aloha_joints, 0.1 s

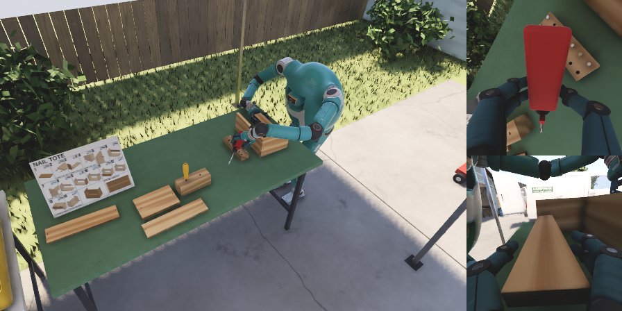R joints 17 52 -23 115 136 -50 -6, 330 -81 68, 3 100 -1, 100 -3 0, 82, tips 0 -50 146, 12 49 147, -12 49 146. L joints 90 51 -52 65 101 -69 -16, 674 122 148, 21 -57 -80, -66 52 -54, 35, tips 0 26 145, 12 -26 146, -12 -26 146. Torso joints 422. Base. Camera 1496 1254 1359, -42 -60 -68, -84 53 5
[1.575, 0.889, -0.910, 1.136, 1.771, -1.197, -0.279, 0.28, 0.000, 0.026, 0.145, 0.012, -0.026, 0.146, -0.012, -0.026, 0.146, 0.293, 0.907, -0.404, 2.007, 2.376, -0.870, -0.102, 0.65, 0.000, -0.050, 0.146, 0.012, 0.049, 0.147, -0.012, 0.049, 0.146, 0.422, 0.000, 0.000, 0.000]

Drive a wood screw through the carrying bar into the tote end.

[1.545, 0.888, -0.864, 1.161, 1.829, -1.167, -0.173, 0.16, 0.000, -0.014, 0.124, 0.012, 0.006, 0.133, -0.012, 0.006, 0.133, 0.293, 0.906, -0.404, 2.007, 2.376, -0.871, -0.103, 0.65, 0.000, -0.050, 0.146, 0.012, 0.050, 0.147, -0.012, 0.049, 0.147, 0.422, 0.000, 0.000, 0.000]
